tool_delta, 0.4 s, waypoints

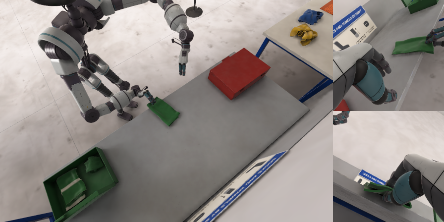R -192 1158 633, 66 19 -72, 14 -98 -14, 0, tips 21 46 155, 29 66 156, 5 64 155. L 53 1014 831, -1 98 -17, 8 17 98, 48, tips 21 -24 154, 30 -92 155, 6 -93 155. Base. Camera 1988, -6 90 42, 100 7 0

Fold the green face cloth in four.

R501512484518500500500t503523492i500484494m501492496 L500500499500500500501t500500500i500499500m500500500 B500500500
